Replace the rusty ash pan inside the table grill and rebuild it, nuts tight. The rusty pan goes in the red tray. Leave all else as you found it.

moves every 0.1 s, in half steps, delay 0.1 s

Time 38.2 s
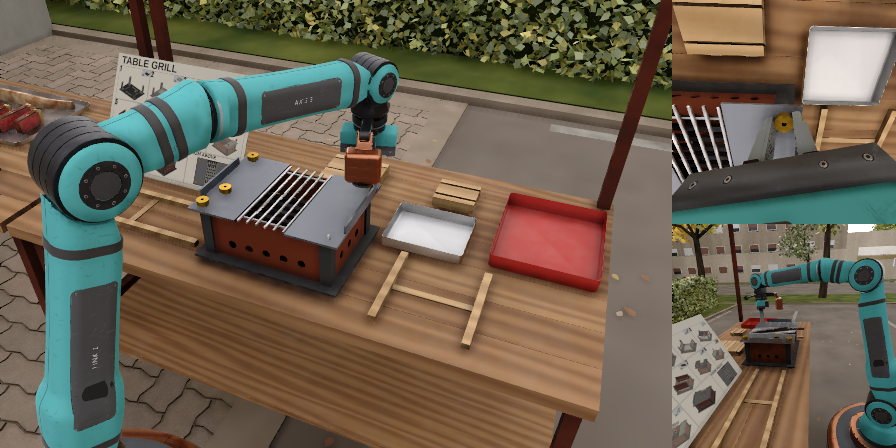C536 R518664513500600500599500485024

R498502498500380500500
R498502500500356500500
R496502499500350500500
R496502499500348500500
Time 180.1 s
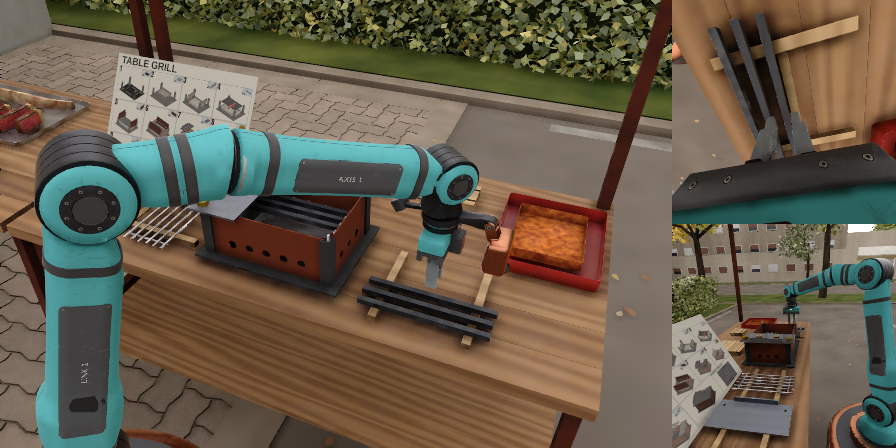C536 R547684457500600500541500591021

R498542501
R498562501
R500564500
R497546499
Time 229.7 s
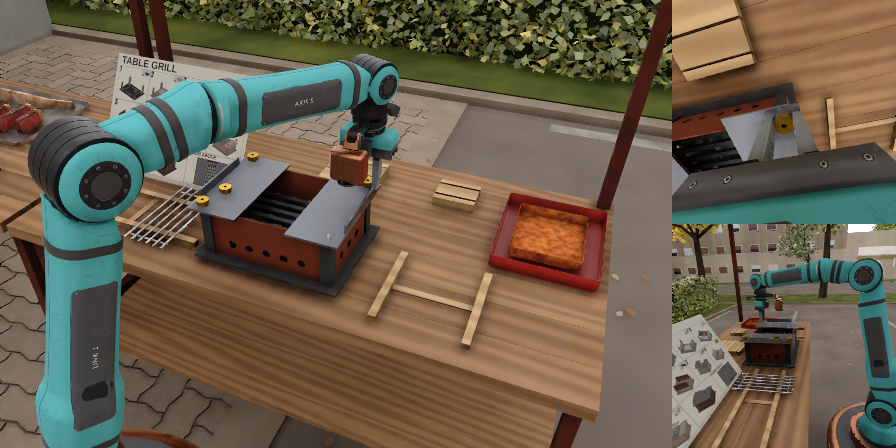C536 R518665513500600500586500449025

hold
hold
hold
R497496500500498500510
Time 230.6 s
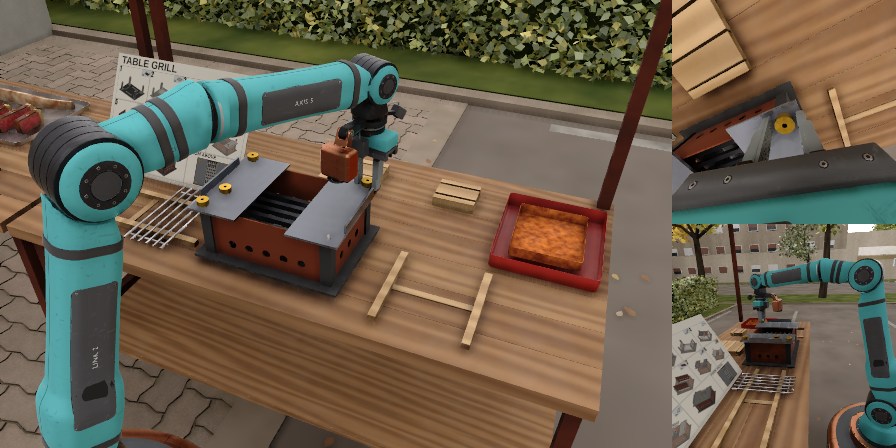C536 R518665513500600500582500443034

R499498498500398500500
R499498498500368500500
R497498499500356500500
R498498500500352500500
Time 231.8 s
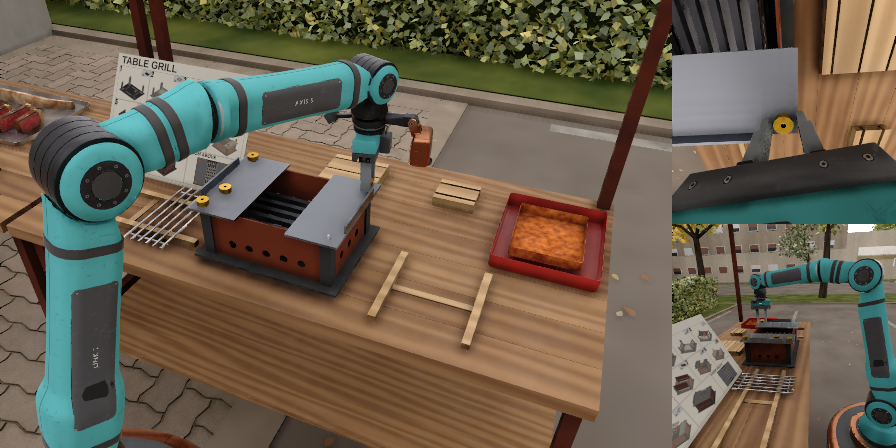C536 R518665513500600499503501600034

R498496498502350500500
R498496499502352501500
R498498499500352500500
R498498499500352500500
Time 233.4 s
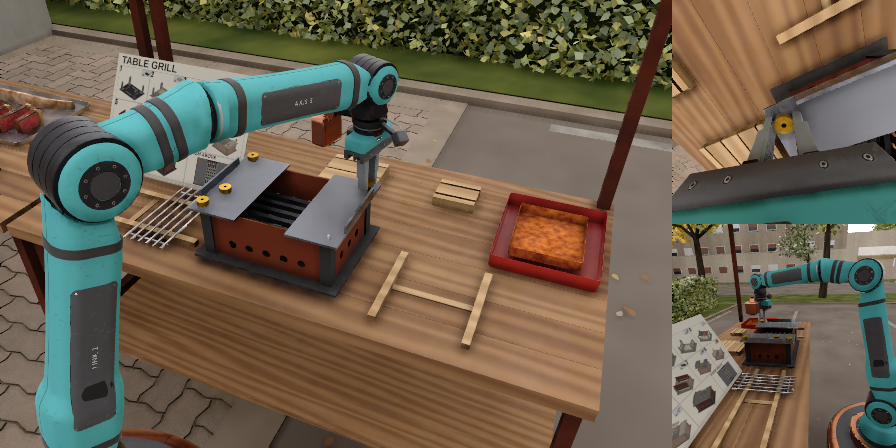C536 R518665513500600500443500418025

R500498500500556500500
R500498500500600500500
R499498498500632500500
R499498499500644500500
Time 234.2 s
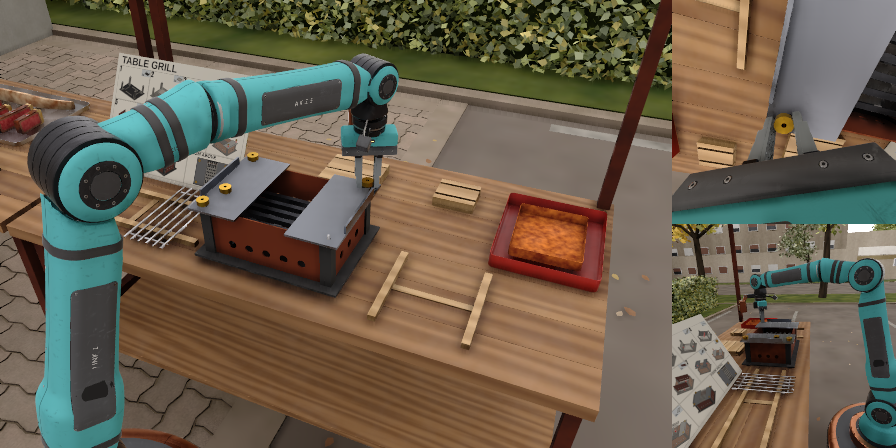C536 R518665513500600500401500515025

R498498499500650500500
R497498499500648500500
R499498498500648500500
R498498499500648500500
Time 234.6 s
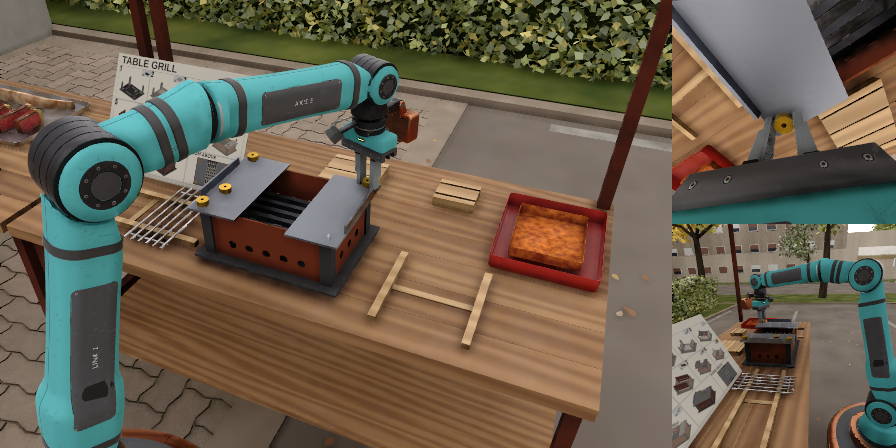C536 R518665513500600500443500582025

R498498499500650500500
R498498499500650500500
R498498500500650500500
R498498500500648500500
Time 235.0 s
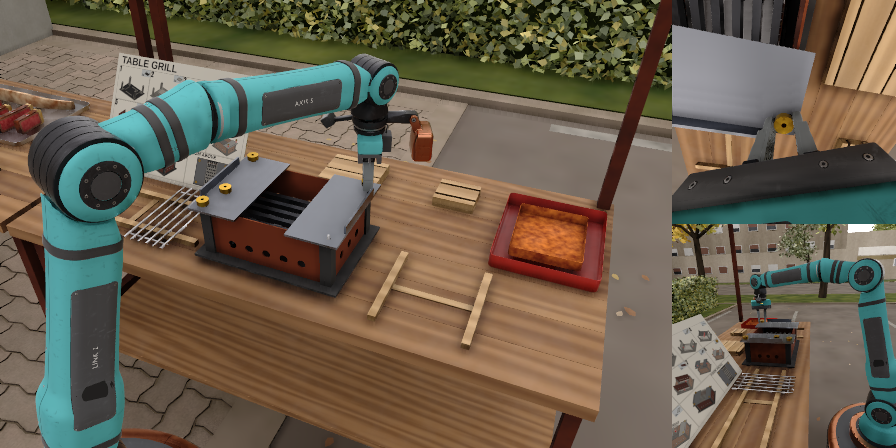C536 R518665512500600500521500598025

R498498501500648500500
R498498501500648500500
R497498500500650500500
R497498500500650500500
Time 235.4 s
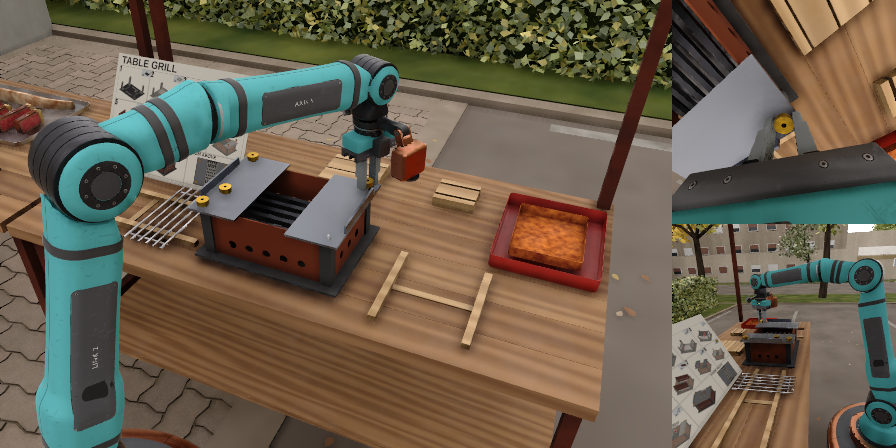C536 R518665512500600500585500552025

R498498499500650500500
R498498500500648500500
R498498500500638500500
R498498500500600500500
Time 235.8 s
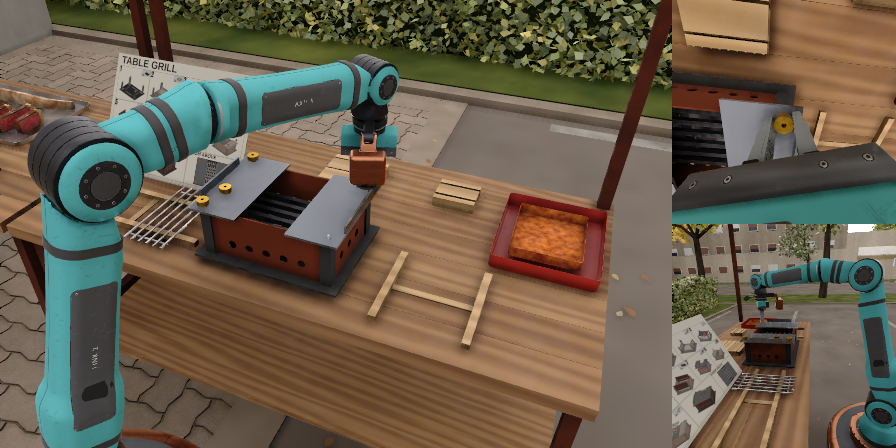C536 R518665512500600500596500473025

R498498501500556500510
hold
hold
R499496498
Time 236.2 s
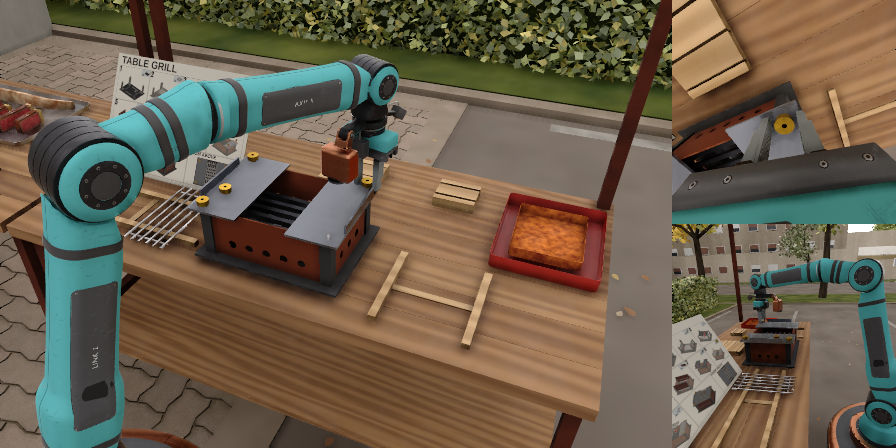C536 R518665513500600500582500443035

R499496498500488500500
R499496498500450500500
R499498498500406500500
R497498499500372500500
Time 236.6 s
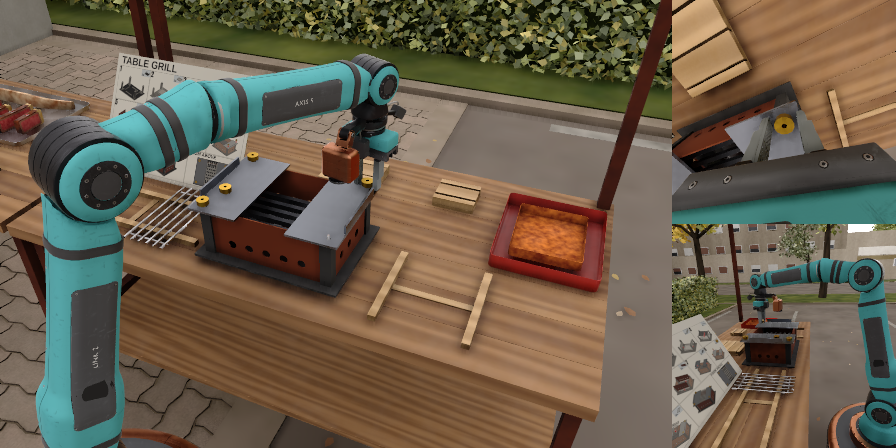C536 R518665513500600500588500453035

R497498499500358500500
R498498499500352500500
R498496498500352500500
R498496500500352498500
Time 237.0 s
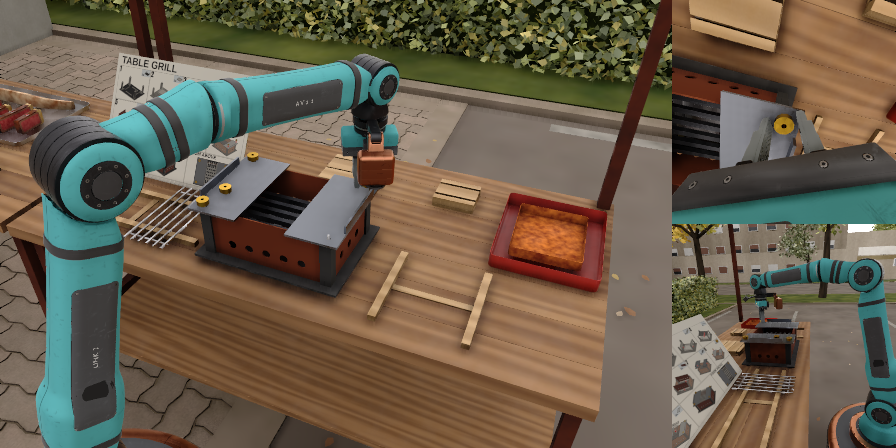C536 R518665513499600500596501527035

R498496499501352498500
R498498499501352498500
R499498499500350500500
R499498498500352500500
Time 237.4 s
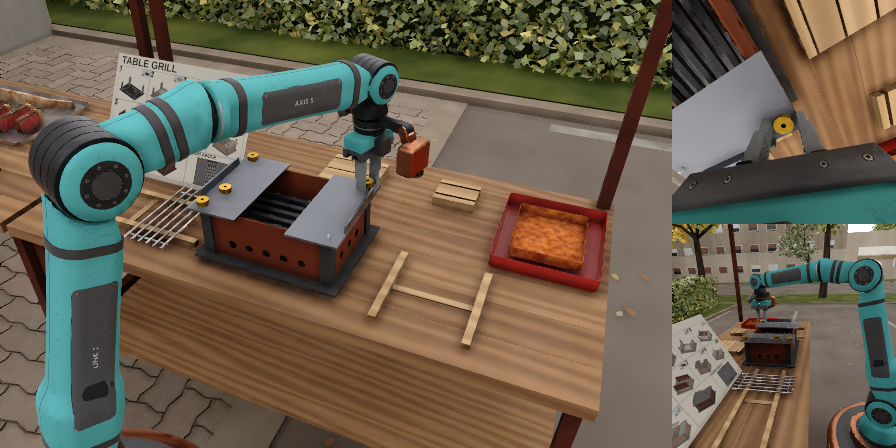C536 R518665513500600500547500588035

R497498499500352500500
R498498498502352500500
R498496498502352500500
R498496500502350500500
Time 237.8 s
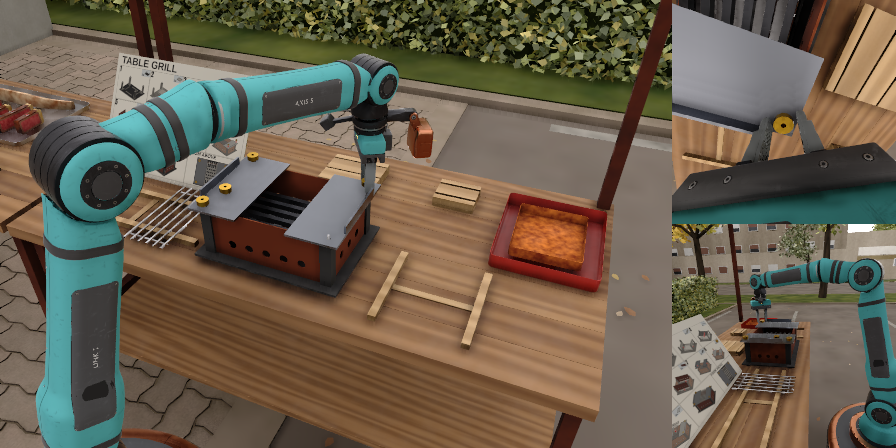C536 R518665513500600500468500595035

R498496499500352500500
R498498499500352500500
R499498499500352500500
R499498498500352500500
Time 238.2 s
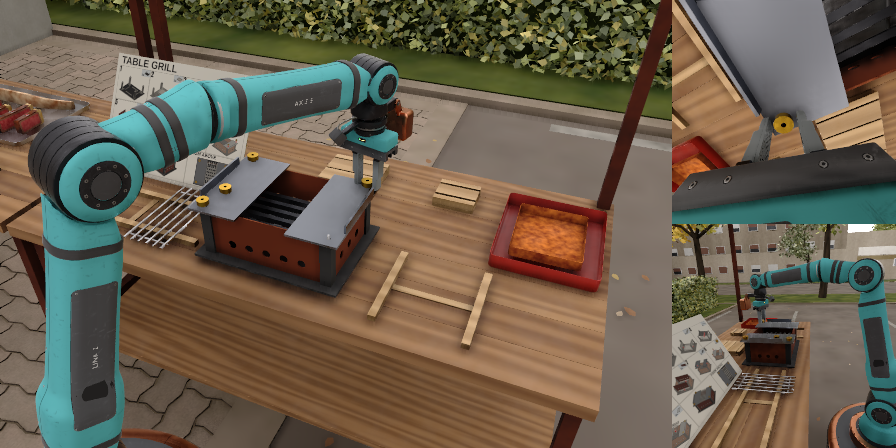C536 R518665513500600500409500542035

R497498499500350500500
R498498498500352500500
R498498500500352500500
R498496499500352500500
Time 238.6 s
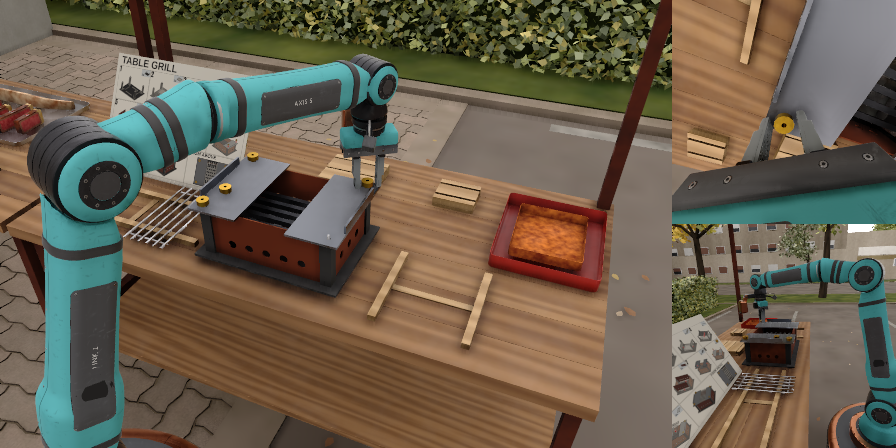C536 R518665513501600500407500462035

R498496499499356502500
R498496499499392502500
R499498498500436500465
hold
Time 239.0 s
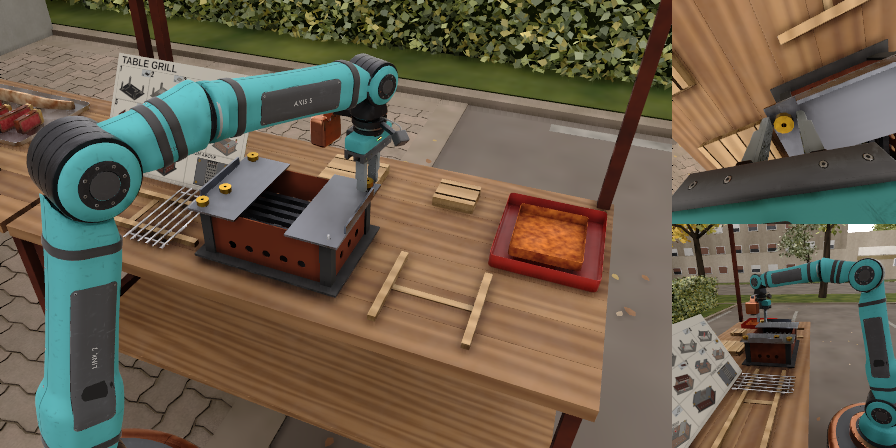C536 R518665513500600500455500410035

hold
hold
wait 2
R498498501500546500500
R498498501500592500500
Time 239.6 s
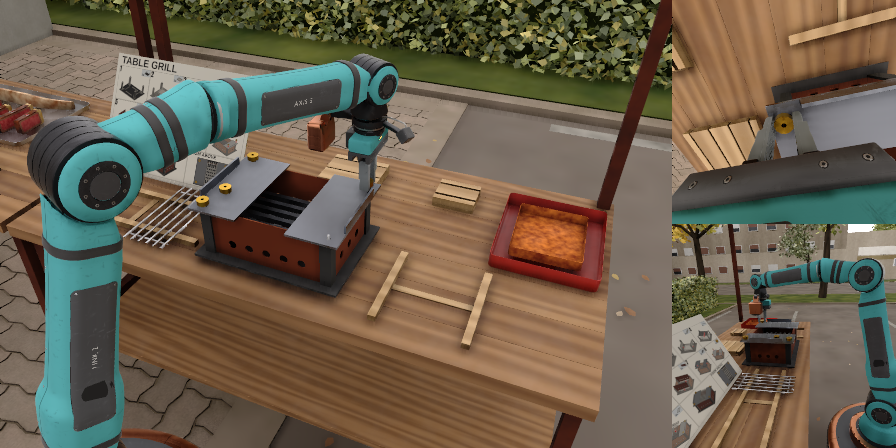C536 R518665513500600500461500408025

R498498501500630500500
R498498501500644500500
R499498499500648500500
R498498499500650500500
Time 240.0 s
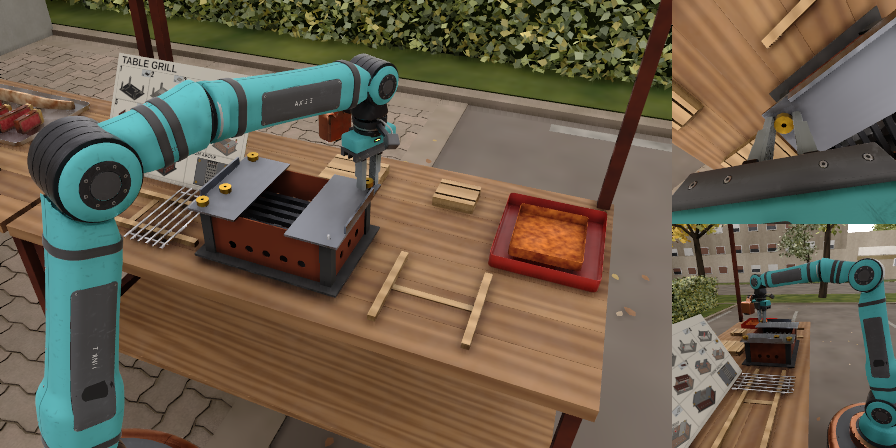C536 R518665513500600500413500451025

R498498499500650500500
R498498500500650500500
R498498500500650500500
R498498500500650500500
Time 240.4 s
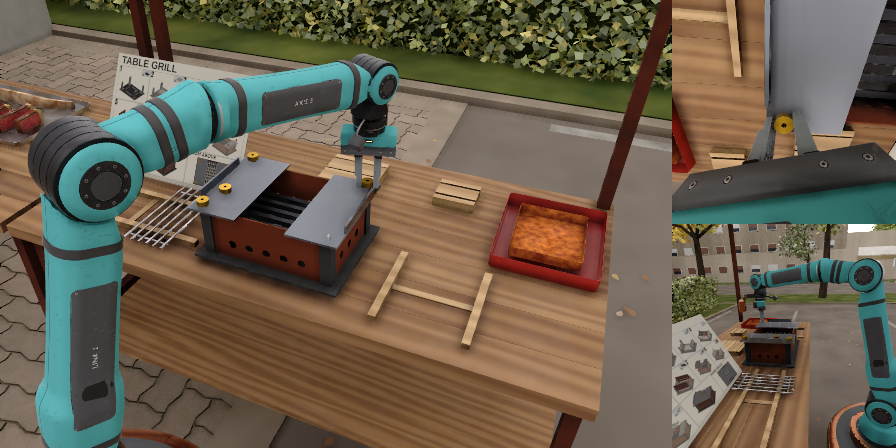C536 R518665513500600500405500530025

R498498501500650500500
R497498500500650500500
R499498499500650500500
R498498499500650500500
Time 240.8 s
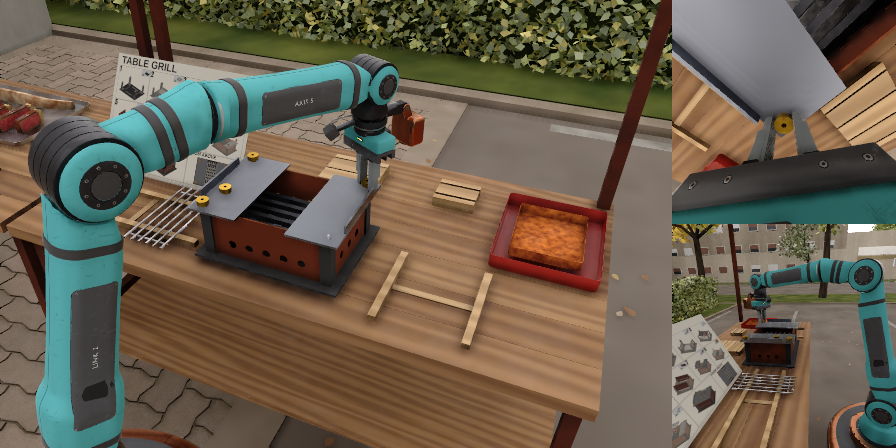C536 R518665513500600500458500591025

R498498499500648500500
R498498500500648500500
R498498500500650500500
R498498501500650500500
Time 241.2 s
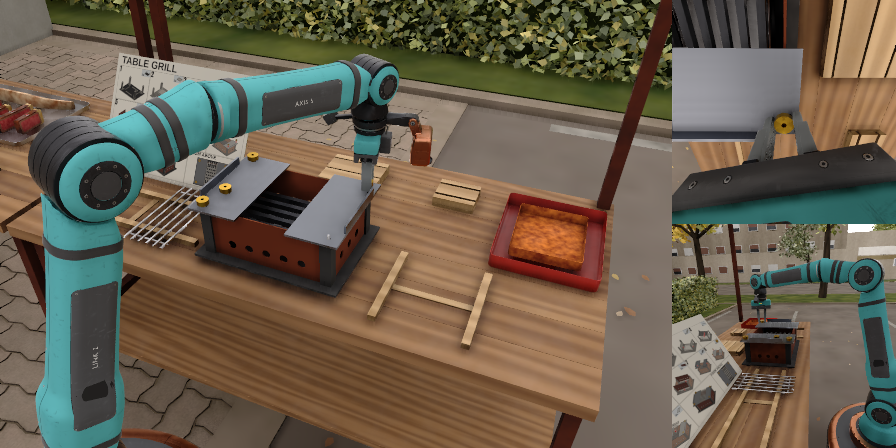C536 R518665513500600500537500593025

R498498501500650500500
R497498500500650500500
R498498499500650500500
R498498499500650500500
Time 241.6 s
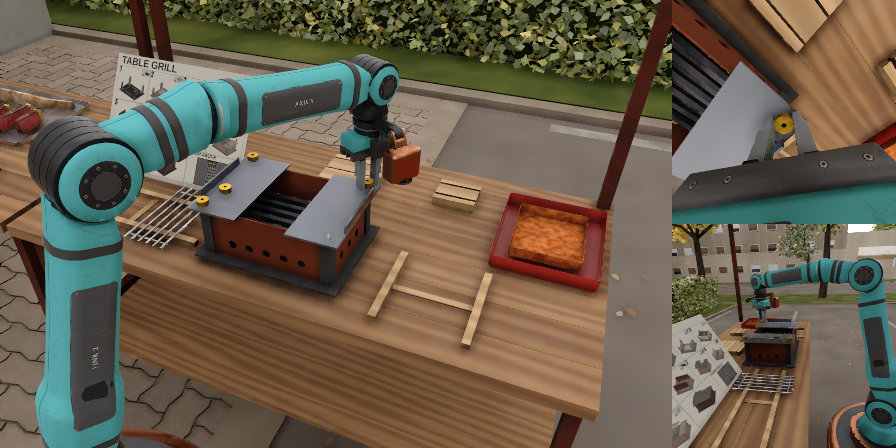C536 R518665513500600500593500537025

R498498499500644500500
R498498500500610500500
hold
R498498499500528500500
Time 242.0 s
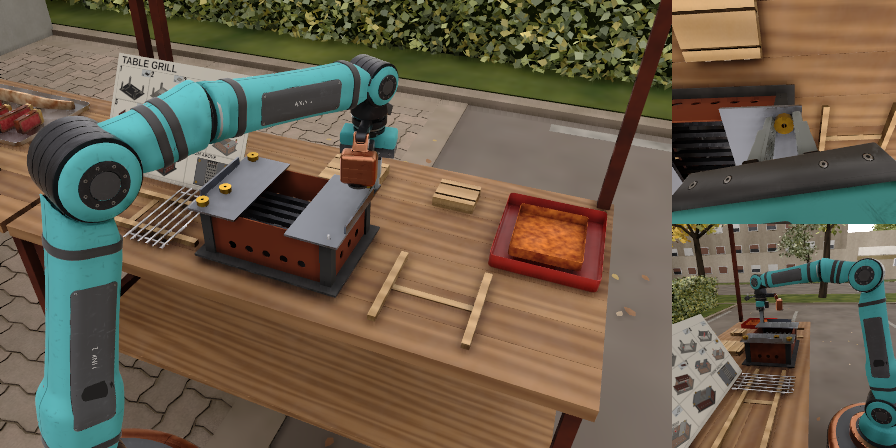C536 R518665513500600500594500467025

hold
hold
hold
R497498499500504500512
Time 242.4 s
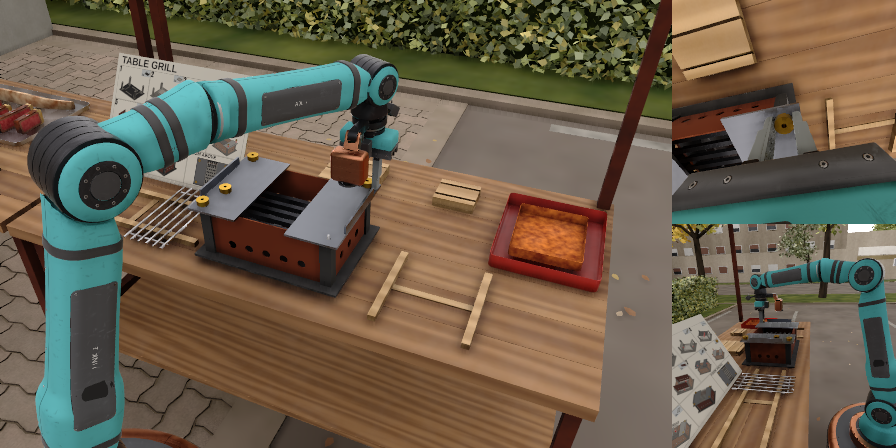C536 R518665513500600500592500461025

hold
hold
hold
R499488498
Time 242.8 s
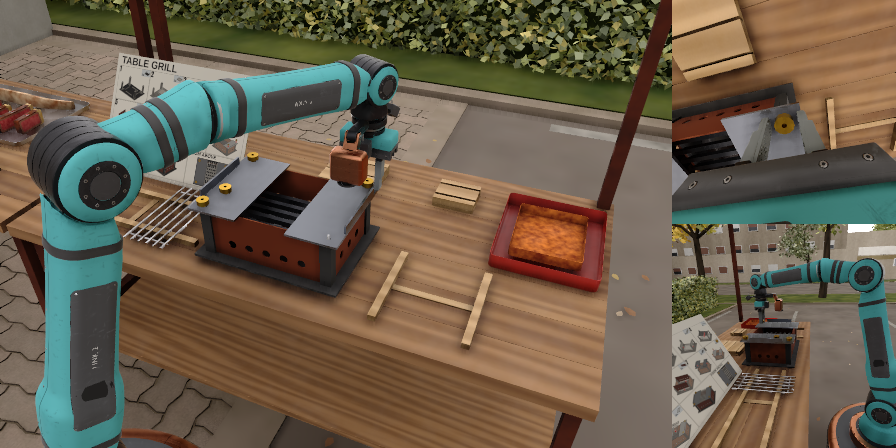C536 R518665513500600500592500460037

R499466498
R494448501500496500500
R483438505500486500500
R460446518500468500500
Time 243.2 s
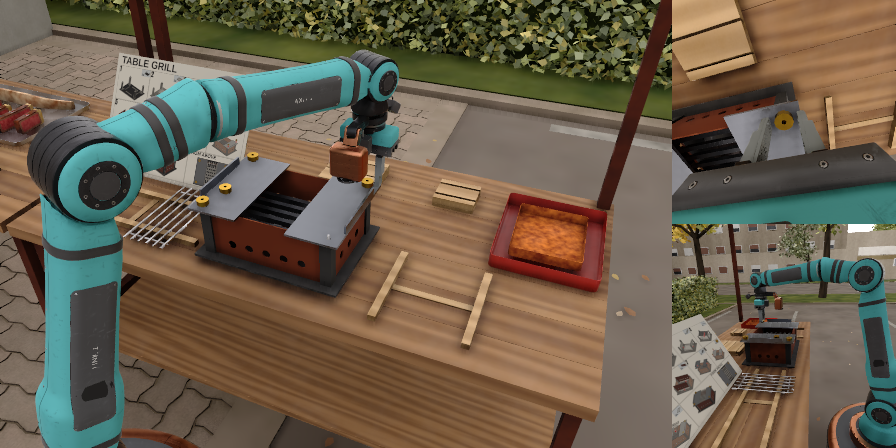C536 R518660513500600500592500460037

R426466531500442500500
R393482546500416500500
R368494554500394500500
R354496562500382500500
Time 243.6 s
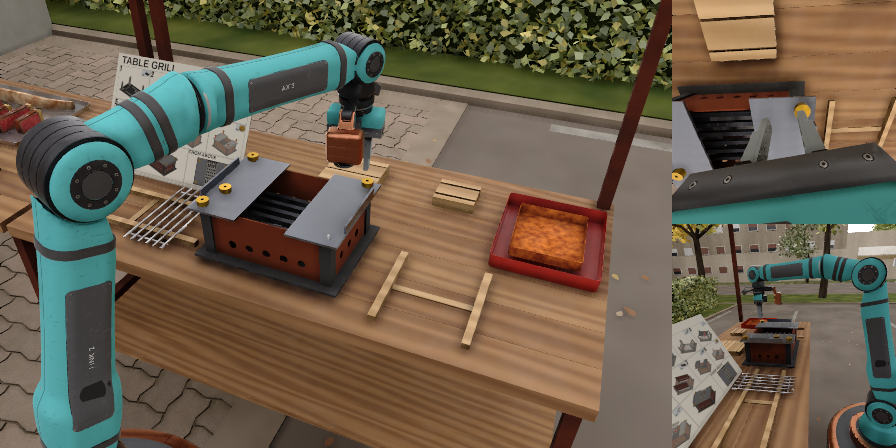C536 R507655518500600500600500491037

R347496564500376500500
R344496567500374500500
R343498565500372500500
R345498563499374502500
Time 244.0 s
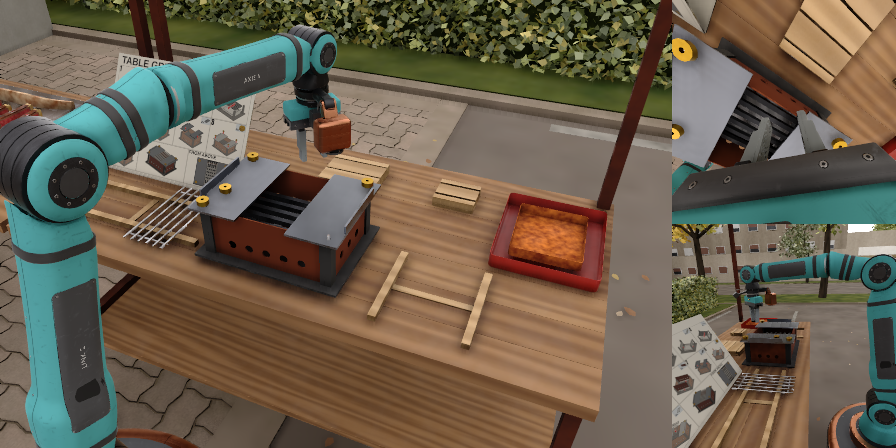C536 R483655528501600499583500555037

R350498562500380503500
R369498554501394502500
R397498543501416502500
R431498527503444501500
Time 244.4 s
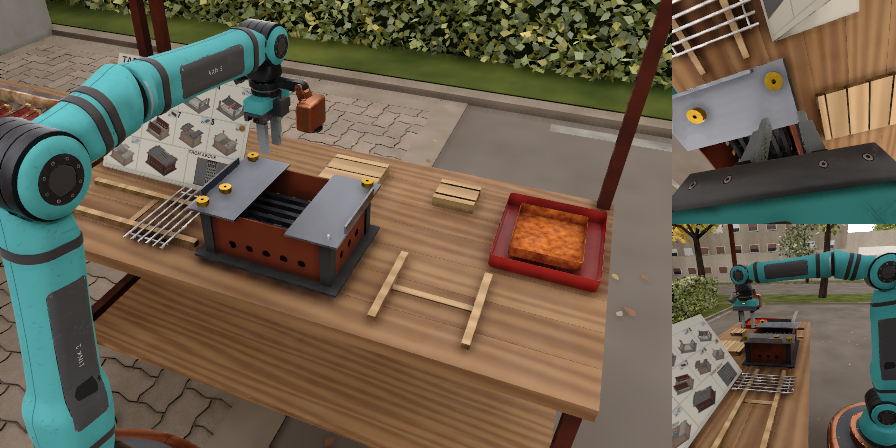C536 R460655538501600499533501594037

R463498515501470502500
hold
hold
hold
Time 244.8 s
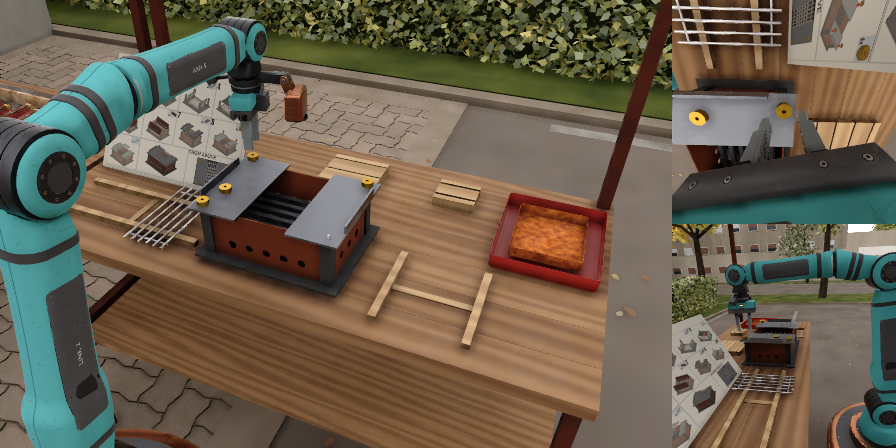C536 R454655541500600499515501599037

hold
hold
hold
R501496496
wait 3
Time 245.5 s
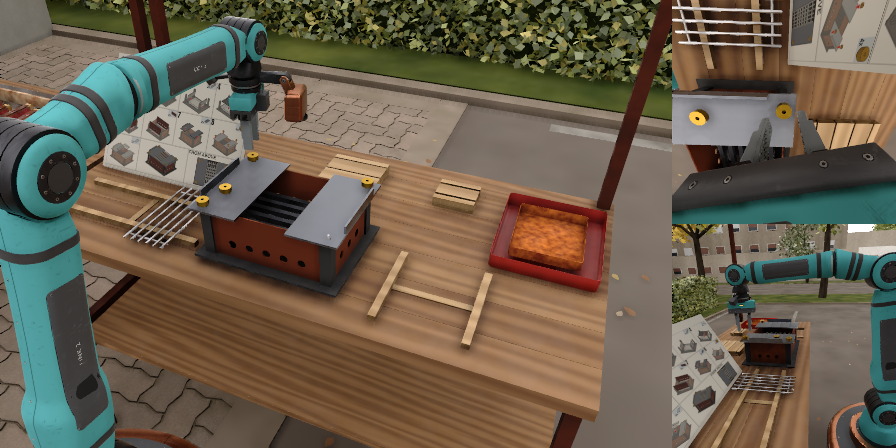C536 R454655540500600499515501599037

hold
R499518496
R499536496
R499554496
R500554498502500500500
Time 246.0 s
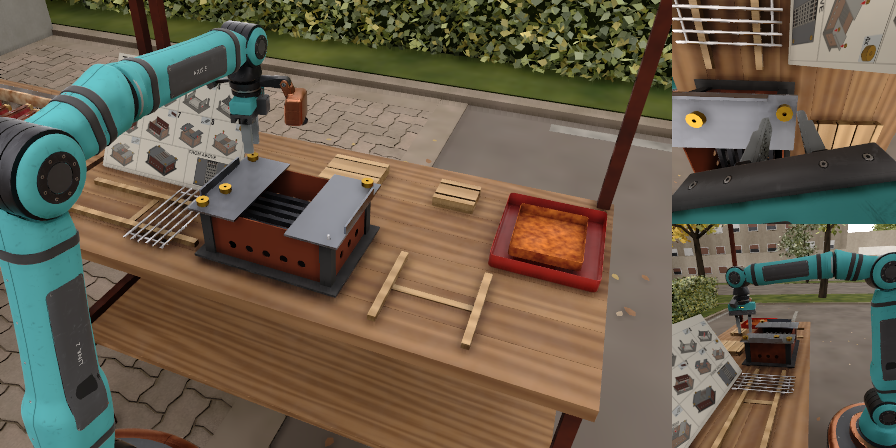C536 R454660540500600499515501599037

R500540498
R500520498502500500464
hold
hold
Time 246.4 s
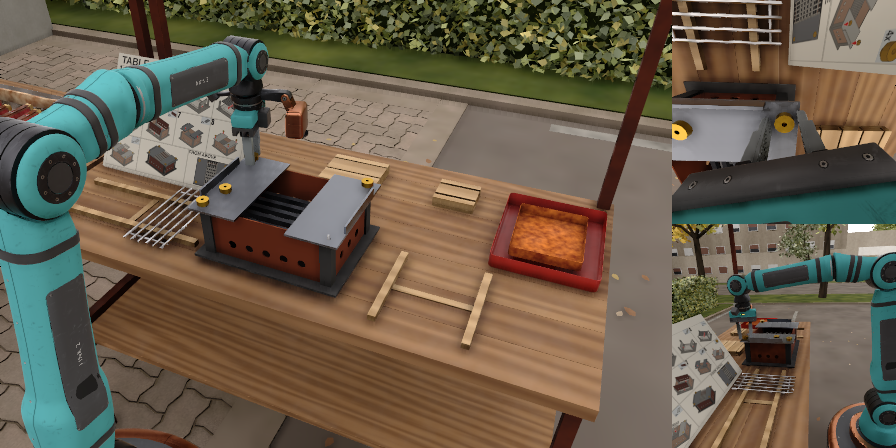C536 R454665540500600500515500599025

R499498496
R499498496500506500500
R499498496500546500500
R499498496500592500500
R499498496500630500500
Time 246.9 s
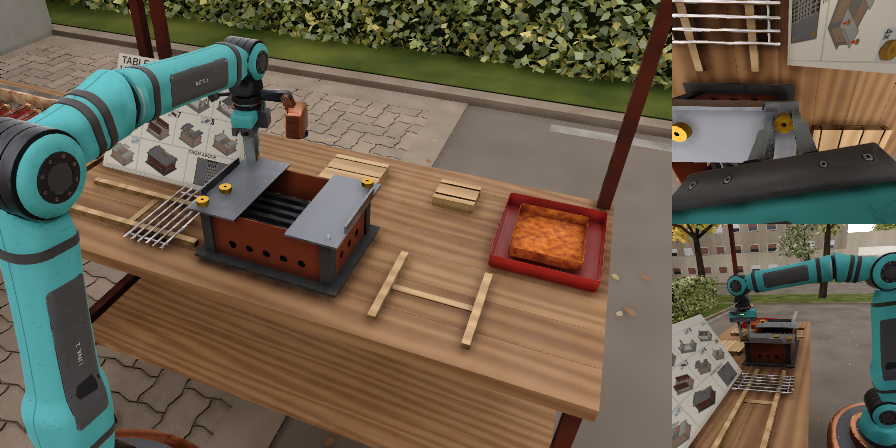C536 R454665540500600500525500597024

R499498496500640500500
R501498497500608500500
R500498497
hold
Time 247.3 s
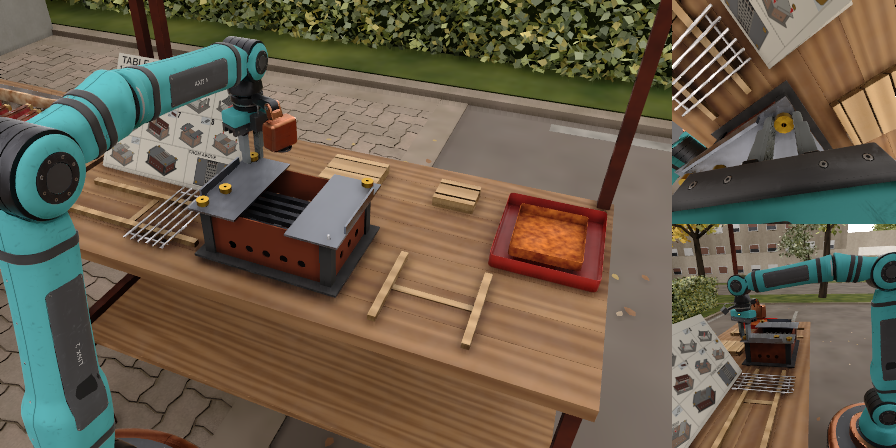C536 R454665540500600500579499561025

hold
R499498497500504500500
hold
hold
R499498497500502500511
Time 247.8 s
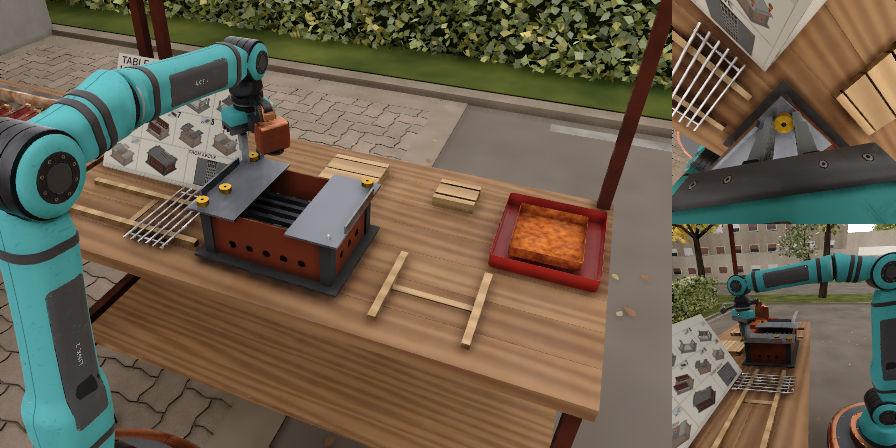C536 R454665540500600500583500556025

hold
hold
hold
R499486497
R499466497
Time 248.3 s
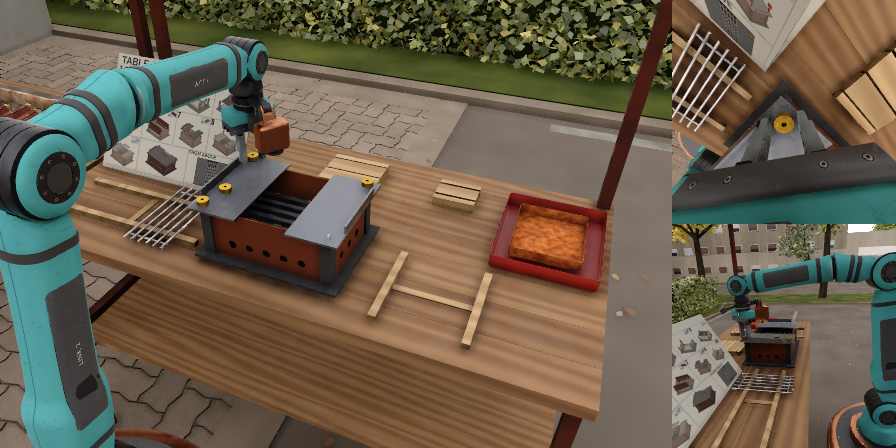C536 R454665540500600500583500555036

R499448494500492500500
R496442488500478500500
R493452471500450500503
R486466454500416500500
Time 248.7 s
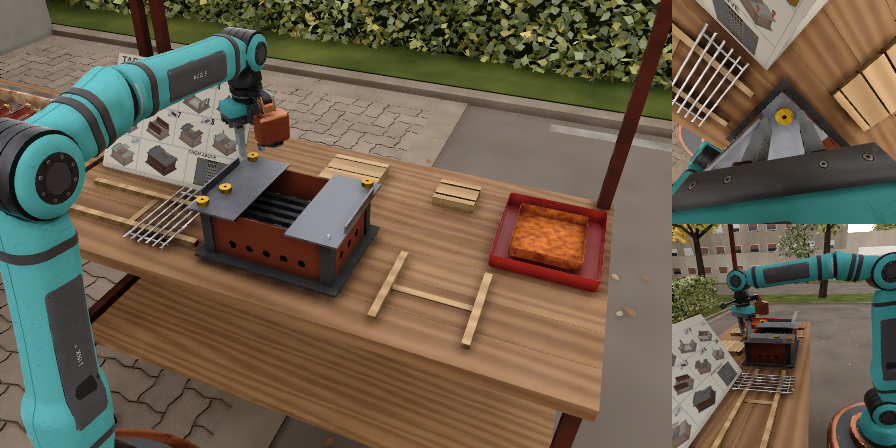C536 R454658540500600500580500560036

R482482436500386500500
R478492426500368500500
R478496423500360500500
R478498422500356500500
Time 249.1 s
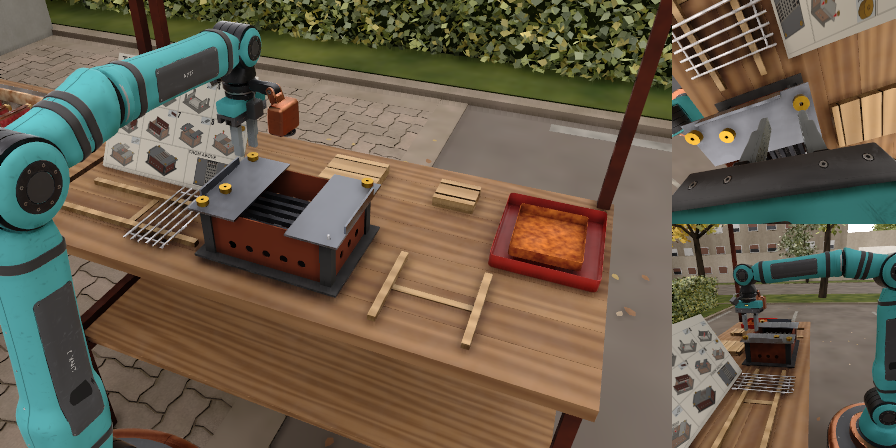C536 R451655530500600500533500595039

R477498421500354500500
R477496421500354500500
R477496421500356500500
R476496422500358500500
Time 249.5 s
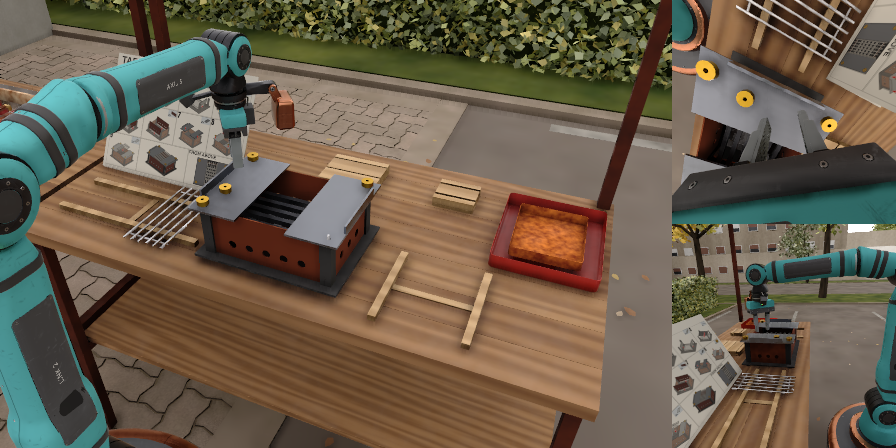C536 R447655518500600500455500589039

R479498432500372500500
R483498445500396500500
R489498461500430500500
R493498479500462500500
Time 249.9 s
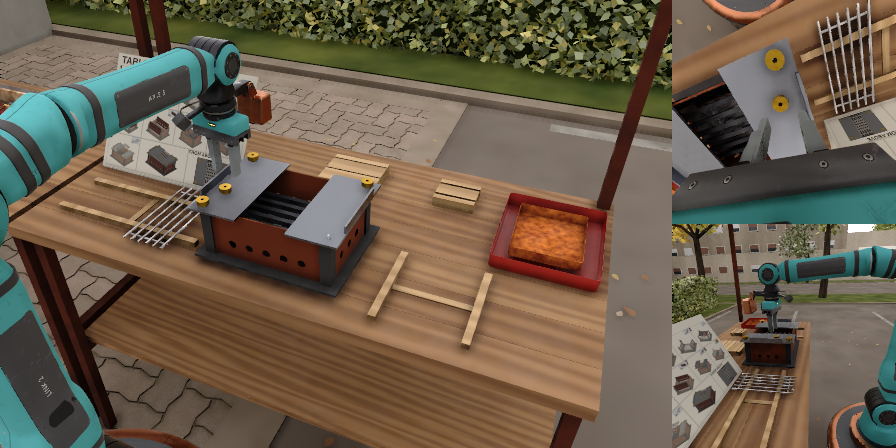C536 R444655508500600500409500542039

hold
hold
R499498498
hold
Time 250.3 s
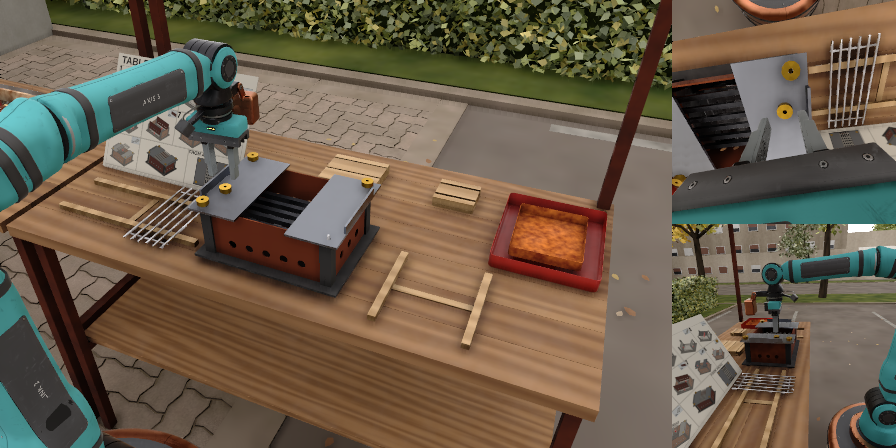C536 R444655506500600500405500531039

R499500498
R499516498
R497536499
R497552499
R497554499
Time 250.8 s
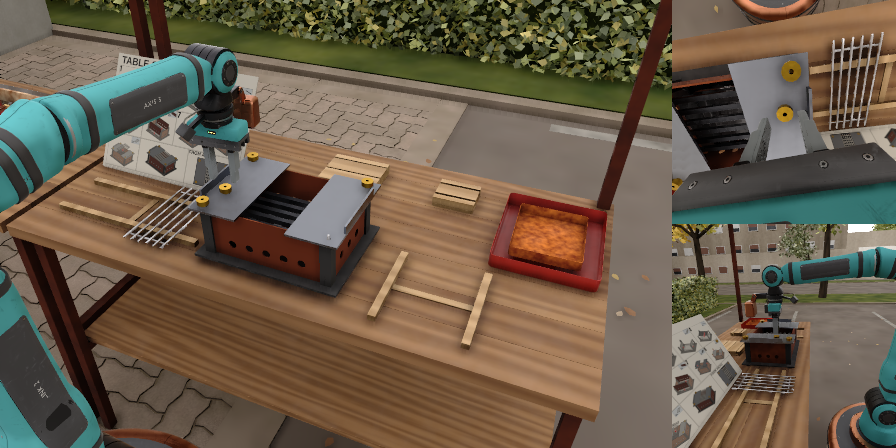C536 R444659507500600500405500531039

R499540498
hold
R499506498
hold
